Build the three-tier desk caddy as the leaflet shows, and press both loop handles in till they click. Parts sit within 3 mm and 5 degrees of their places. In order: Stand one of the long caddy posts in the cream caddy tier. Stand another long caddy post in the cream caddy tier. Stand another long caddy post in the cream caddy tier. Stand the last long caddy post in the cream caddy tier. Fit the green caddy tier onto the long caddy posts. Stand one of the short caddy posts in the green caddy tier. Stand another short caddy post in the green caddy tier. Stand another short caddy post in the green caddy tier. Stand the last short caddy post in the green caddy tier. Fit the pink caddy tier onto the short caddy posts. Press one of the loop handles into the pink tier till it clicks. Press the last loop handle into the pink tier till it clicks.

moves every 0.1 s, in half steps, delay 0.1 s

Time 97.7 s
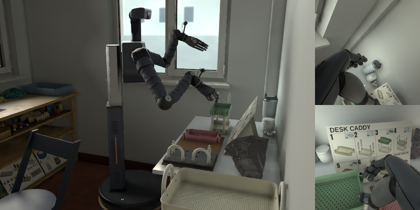C514 R592611714546584530558498418031t514524624i524570625m507570625r490540566l478539560e511601662 L582525802548533418421475444096t515512623i521394624m504394625r487393622l472396602e517566873

R464522397500532500500e442488451
R465520400500532500500e443484454
R466522398500532500500e445480454
R466522398500532500500e444478456
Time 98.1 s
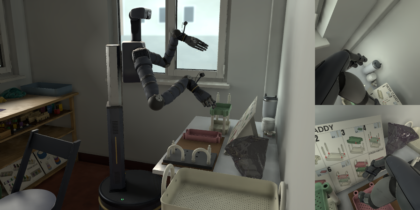C514 R585616691552583519537499407031t514524624i524570625m507570625r490540566l478539560e498598651 L582525802548533418421475444096t515512623i521394624m504394625r487393622l472396602e517565873

R466520398500532500500e445476461
R466520398500532500500e448474465
R466522398500532500500e451472469
R465522400500532500500e452472471
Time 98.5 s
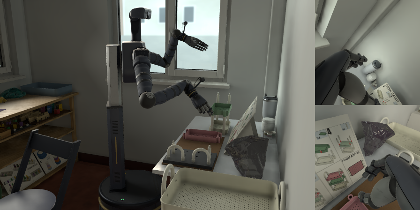C514 R577620669555583507514499401031t514524624i524570625m507570625r490540566l478539560e486593642 L582525802548533418421475444096t515512623i521394624m504394625r487393622l472396602e517565873

R466520398500532500500e455476476
R466520398500532500500e458478481
R466522398500532500500e460482486
R466520398499534498500e465486492
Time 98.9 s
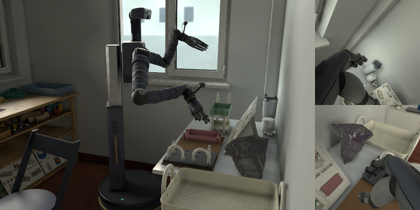C514 R570625646556583495491500400031t514524624i524570625m507570625r490540566l478539560e476587637 L582525802548533418421475444096t515512623i521394624m504394625r487393622l472396602e517566873

R466520398499534498500e468490495
R468522398500532500500e475496499
R473530402500530500500e482502503
R480540408500528500500e494508507
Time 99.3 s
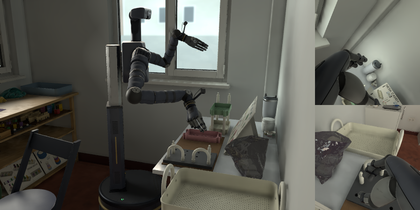C514 R563630623554582482468500405031t514524624i524570625m507570625r490540566l478539560e469585635 L582525802548533418421475444096t515512623i521394624m504394625r487393622l472396602e517566873

R497554428498520499500e511518512
R514566454498512499500e525528516
R525570474e532530520
R527564485
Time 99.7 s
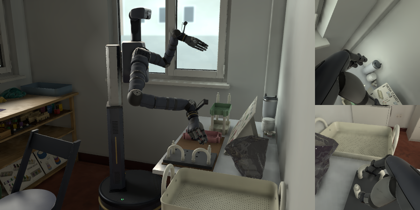C514 R563642609551582475456500410031t514524624i524570625m507570625r490540566l478539560e470588638 L582525802548533418421475444096t515512623i521394624m504394625r487393622l472396602e517566873

R523552492
R516540494
R509522497
hold
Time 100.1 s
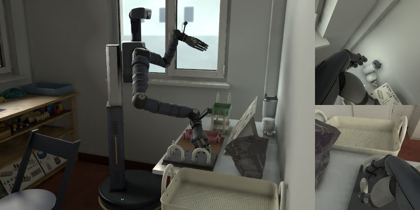C514 R567653607551582474456500410031t514524624i524570625m507570625r490540566l478539560e476594642 L582525802548533418421475444096t515512623i521394624m504394625r487393622l472396602e517565873

R499500502
hold
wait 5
Rt500503500i499498500m499498500
Rt500506500i498496499m499496499
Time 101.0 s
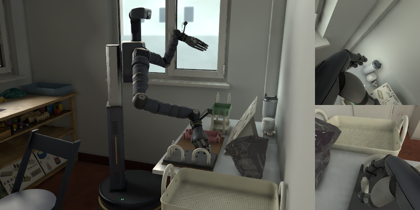C514 R567653607551582475456500410031t514524624i524570625m507570625r490540566l478539560e476594642 L582525802548533418421475444096t515512623i521394624m504394625r487393622l472396602e517565873

hold
Rt501506499i499496499m499496498
Rt501507499m499496498
Rt501506499i500497499m499496498
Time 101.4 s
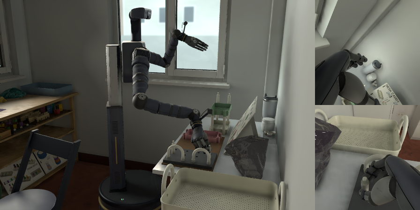C514 R567653607551582475456500410019t515531624i522565624m505565623r490540566l478539560e476594642 L582525802548533418421475444096t515512623i521394624m504394625r487393622l472396602e517565873

Rt501505500i500497500m499497499
Rt501505499m499497499
Rt500506499
Rt500508498m500497499
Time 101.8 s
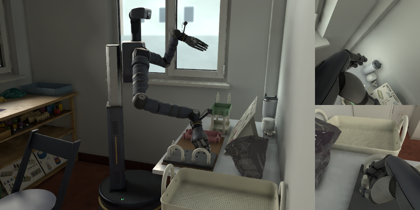C514 R567653607551582475456500410013t516535624i522564624m504561622r490540566l478539560e476594642 L582525802548533418421475444096t515512623i521394624m504394625r487393622l472396602e517565873

Rt499508498
hold
R498498499t499508498
R498482501
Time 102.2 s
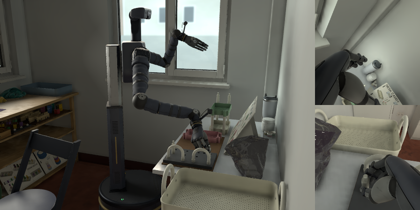C514 R567653607551582475456500410012t515536624i522564624m504561622r490540566l478539560e476594642 L582525802548533418421475444096t515512623i521394624m504394625r487393622l472396602e517565873

R501462504500498500500
R510444522500492500500e496476480
R519436541500486500500e498474479
R527440564500478500500e503480484
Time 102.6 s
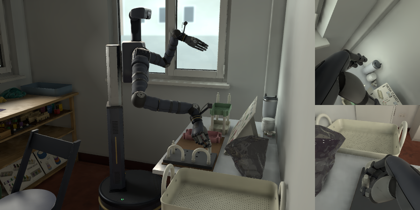C514 R569644611552582477459500409012t514536624i522564625m504562622r490540566l478539560e475591640 L582525802548533418421475444096t515512623i521394624m504394625r487393622l472396602e517566873

R534446581500472500500e509488492
R538454589500468500500e514494496
R539458591500468500500e520496498
R539462593500468500500e525500501
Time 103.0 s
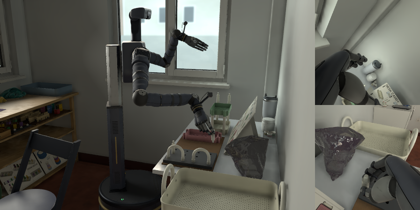C514 R576633628556582488479500402012t514536624i522564625m504562622r490540566l478539560e477588638 L582525802548533418421475444096t515512623i521394624m504394625r487393622l472396602e517565873

R539460593500468500500e528502504
R539464593502468501500e532504505
R539464593502466501500
R541466594500466500500
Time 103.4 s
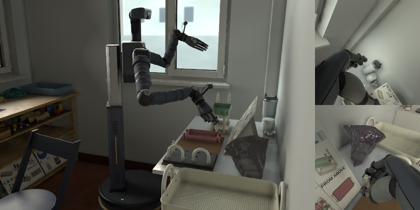C514 R585625649557582501502500400012t514536624i522564625m504562622r490540566l478539560e483589638 L582525802548533418421475444096t515512623i521394624m504394625r487393622l472396602e517565873

R541464594501468498500
R541464592501468498500e545508518
R541464594502466501500
R541466594502466501500
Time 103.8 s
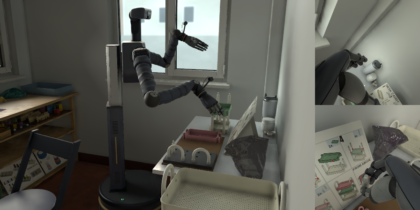C514 R594617670555582515526499404012t514536624i522564625m504562622r490540566l478539560e493591642 L582525802548533418421475444096t515512623i521394624m504394625r487393622l472396602e517565873

R541466594500468500500
R541466592500468500500
R541468594501466498500e555502531
R539472593501468498500e553500533
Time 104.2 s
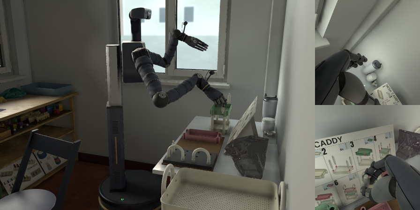C514 R602610690549582528549500413012t514536624i522564625m504562622r490540566l478539560e504594649 L582525802548533418421475444096t515512623i521394624m504394625r487393622l472396602e517565873

R539476587502470501500
R530488567502476501500
R520498546501484498500
R508502521501492498500
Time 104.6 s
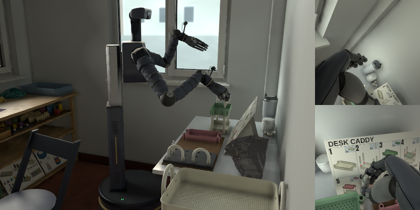C514 R609606708543582537565500424012t514536624i522564625m504562622r490540566l478539560e515594657 L582525802548533418421475444096t515512623i521394624m504394625r487393622l472396602e517565873

hold
hold
R500500500
R500502500
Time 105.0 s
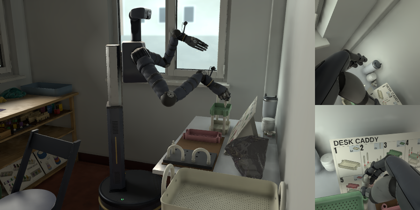C514 R610606709543582538567500426012t514536624i522564625m504562622r490540566l478539560e516595658 L582525802548533418421475444096t515512623i521394624m504394625r487393622l472396602e517566873

R499510502496500501500
R498520501490500499500
R497532503488500498500
R497540503490500497500
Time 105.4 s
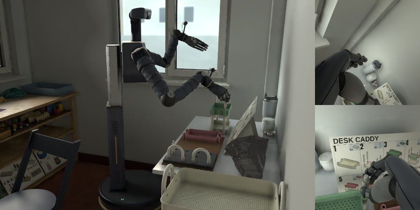C514 R610609709543584534567496426012t514537624i522564625m504562622r490540566l478539560e516595659 L582525802548533418421475444096t515512623i521394624m504394625r487393622l472396602e517566873

R499536502
R500528500
R500516500
hold
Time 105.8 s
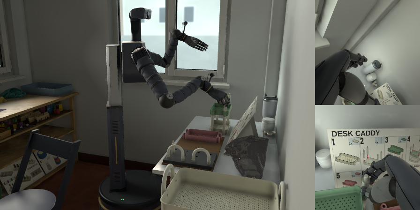C514 R610616710544584532567493426011t514537624i522564625m504562622r490540566l478539560e514598660 L582525802548533418421475444096t515512623i521394624m504394625r487393622l472396602e517566873

hold
hold
R500500500499500502500t500505498i500498499m500497499
Rt500502500i500499500m500499500
R500498500t500499500i500501500m500501500e504494495
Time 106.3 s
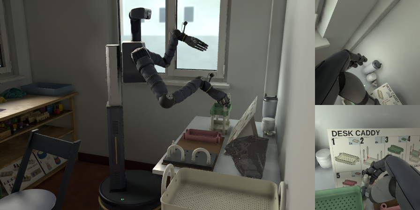C514 R610616710544584532567493426012t514537624i522564625m504562622r490540566l478539560e514598660 L582525802548533418421475444096t515512623i521394624m504394625r487393622l472396602e517566873

R500494500t500498500i500502500m500502500
R500478500t500497500i500503500m500504500
R504460499t500496500i500504500m500505500
R518446497t500490500i500504500m501505501
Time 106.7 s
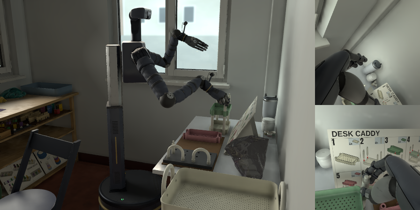C514 R610614710543584532567493426016t514534624i523567625m504564622r490540566l478539560e515597659 L582525802548533418421475444096t515512623i521394624m504394625r487393622l472396602e517566873

R531442493i501502500m502503502
R530458482500504500500i501500500
R522480469500508500500t501497500i501499501m501501502
R503498449500510500500m501501501e489488476
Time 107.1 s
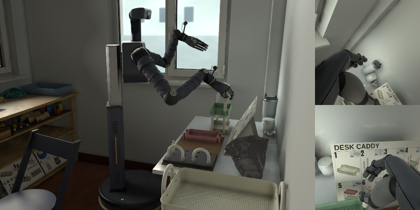C514 R615604708544584531566493425029t514525624i523570625m505569624r490540566l478539560e520593661 L582525802548533418421475444096t515512623i521394624m504394625r487393622l472396602e517566873

R488508429502512501500e470488460
R476516411502516501500e455488449
R474520398502518501500
R473520394500518500500
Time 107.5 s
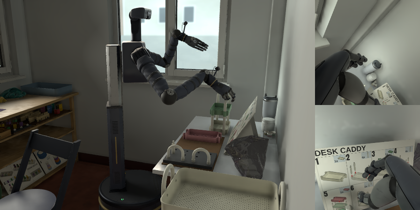C514 R613605693546584528559494419030t515524624i524569626m506570625r490540566l478539560e515591653 L582525802548533418421475444096t515512623i521394624m504394625r487393622l472396602e517565873

R472520393500518500500
R467520394502518501500
R465520393502518501500e442466449
R460522396500518500500e444460452
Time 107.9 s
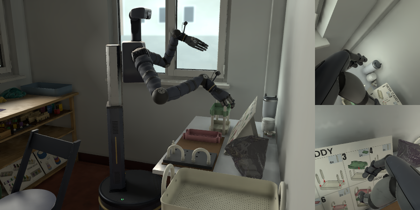C514 R607609670549584522548495412030t515524624i524569626m506570625r490540566l478539560e502587642 L582525802547533418421475444096t515512623i521394624m504394625r487393622l472396602e517566873

R453522400500520500500e444460458
R442524407501522502500e437458460
R432524415501522502500
R417522427500520500500
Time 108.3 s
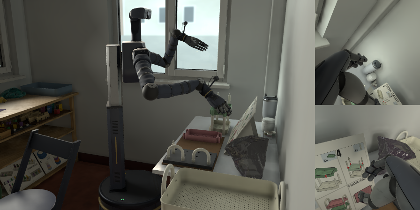C514 R597614648552584516534497406030t515524624i524569626m506570625r490540566l478539560e489578632 L582525802547533418421475444096t515512623i521394624m504394625r487393622l472396602e517566873

R409522441500520500500
R401524455502520501500
R393524466502520501500
R389524475501520502500e397524523
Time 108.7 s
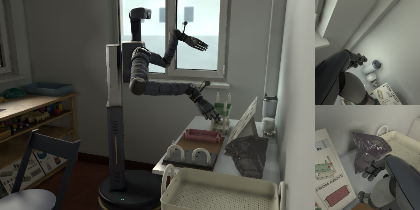C514 R578619635554584509521498402030t515524624i524569626m506570625r490540566l478539560e472571628 L582525802547533418421475444096t515512623i521394624m504394625r487393622l472396602e517566873

R386522482499520502500e397520530
R386522489500520500500
R385522493502518501500e386538566
R385520495502518501500e381554596 L500500500
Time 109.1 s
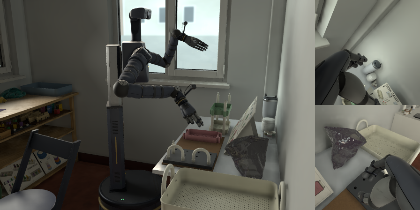C514 R554623630554584502506499400030t515524624i524569626m506570625r490540566l478539560e449576635 L582525802548533418421475444096t515512623i521394624m504394625r487393622l472396602e517566873

R388520498500518500500e387560619
R391520503500516500500e397552634
R394522504500514500500e412538641 L499500502
R411526492502514501500e435522618
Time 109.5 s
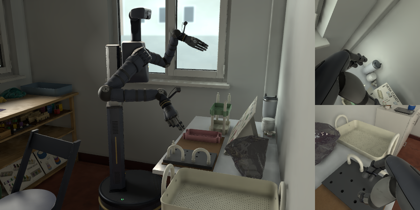C514 R530628630554584496494500400030t515524624i524569626m506570625r490540566l478539560e425587659 L582525802547533418421475444096t515512623i521394624m504394625r487393622l472396602e517566873

R431536479502514501500e462508576
R464556473500512500500e491512537
R495570475500508500500
R517572484
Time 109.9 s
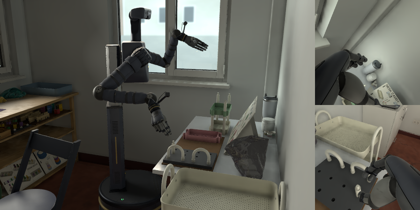C514 R515636626553584492484500401030t515524624i524569626m506570625r490540566l478539560e415590676 L582525802548533418421475444096t515512623i521394624m504394625r487393622l472396602e517566873

R526566491
R524554497
R519542499e525522501
R511524499
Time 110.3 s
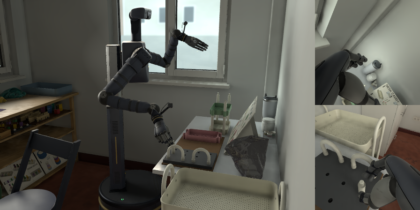C514 R519650624553584491483500401030t515524624i524569626m506570625r490540566l478539560e422598679 L582525802548533418421475444096t515512623i521394624m504394625r487393622l472396602e517565873

hold
hold
hold
Rt500504500i499498500m499498500
Rt500505500i499496499m499496499
